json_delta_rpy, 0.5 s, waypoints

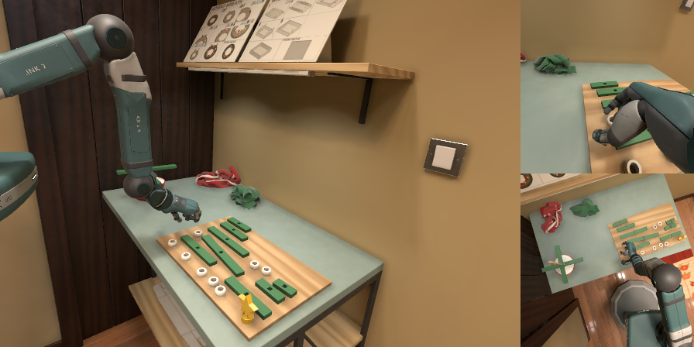R 517 218 67, 13 53 -84, 97 -25 0, 22, tips 15 21 124, 15 73 126, 6 44 74. Base. Camera 413 -659 520, 35 88 -30, 93 -35 8

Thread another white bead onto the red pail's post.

{"arm": {"position": {"x": 32.4, "y": -24.4, "z": -34.1}, "rotation": {"roll": -4.5, "pitch": 0.8, "yaw": 0.5}, "thumb": {"thumb_x": 0.1, "thumb_y": 0.4, "thumb_z": 0.0}, "index": {"index_x": -0.1, "index_y": -0.2, "index_z": 0.0}, "middle": {"middle_x": 0.0, "middle_y": 0.1, "middle_z": 0.2}}}
